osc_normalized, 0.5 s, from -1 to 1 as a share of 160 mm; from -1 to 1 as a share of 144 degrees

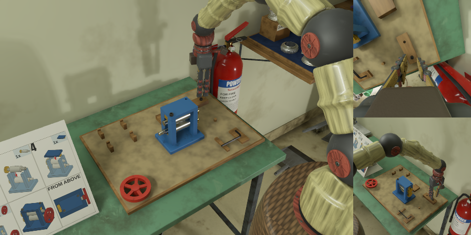R 692 -259 87, 0 0 -100, 85 -53 0, 30. Base. Camera -43 548 880, 56 -51 -65, -69 -73 -2

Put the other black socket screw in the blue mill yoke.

[-0.005, -0.008, -0.146, 0.000, 0.000, 0.000, 0.55, 0.000, 0.000, 0.000]
